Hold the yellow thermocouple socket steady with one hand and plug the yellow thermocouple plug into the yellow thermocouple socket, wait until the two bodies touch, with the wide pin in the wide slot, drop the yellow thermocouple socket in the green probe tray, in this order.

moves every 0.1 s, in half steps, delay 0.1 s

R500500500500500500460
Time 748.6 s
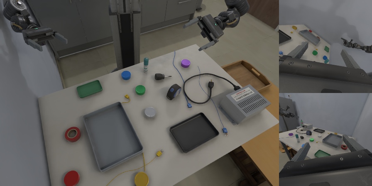C555 R412613394581507442447470421110e342574490 L558608400416507446448460576110e615587501

R508502503506500504460
R518508505513498511460
R549518512522498520460
R585528519526498526466
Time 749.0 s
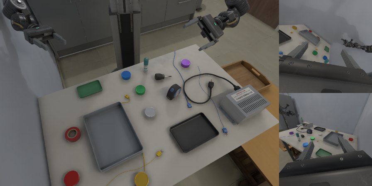C555 R414614395581514444449472419073e341573490 L558608400416507446448460576110e615587500

R614534524528498526500
R620534526524498524500
R620534528522500520500
R620534528519500518500
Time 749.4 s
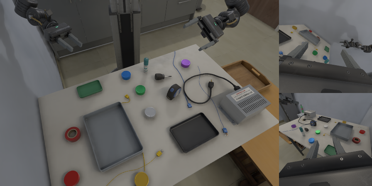C555 R436620399578536449454478414046e344578485 L559608400416507446448460576110e615587500

R612534527517500515500
R599530522515498515500
R577522518511500511500
R559516513509500509500
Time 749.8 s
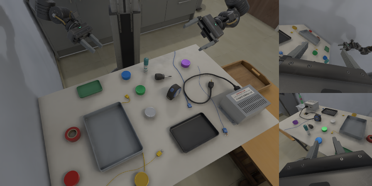C555 R458627405573550454455483412046e359594479 L559608400416507446448460576110e615587501

R535512511
hold
hold
hold
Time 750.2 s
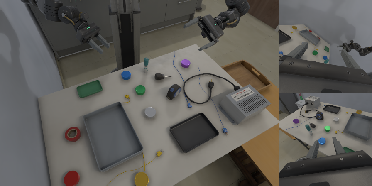C555 R463629406572553455456484412046e363597478 L559608400416507446448460576110e615587501

hold
hold
B505500495
B516500482
B532499463
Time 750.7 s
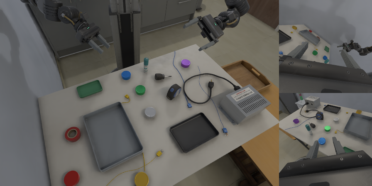C555 R462628405571553454455484412046e363597477 L558608399415507447449460576110e615587496

L497504488 B546498447
B556497437
R497504490 B559497434
B557497436
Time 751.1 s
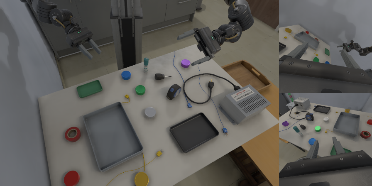C555 R451628392565553445444484419046e362597477 L545608373409507458459460582110e614587465

B550497443
B539498456
B523499475
L503498506
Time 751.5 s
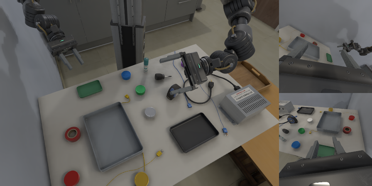C555 R432629376555553435431485429046e360596476 L521608341403507475474460588110e606587419

R505496506 L507496509
hold
hold
hold
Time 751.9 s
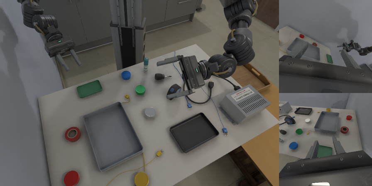C555 R432628377554553435431484430046e360597475 L522608342403507475475460588110e606587419

hold
hold
L502498504
hold
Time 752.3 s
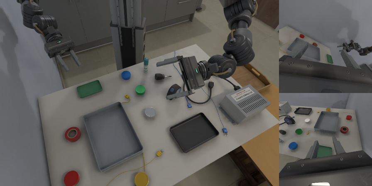C555 R432629376554553435430485430046e360597475 L521608341403507475475460588110e606587419

hold
hold
R512506497510500503500 L500506494501498490460
R532510499517502507500 L501514488502494476460
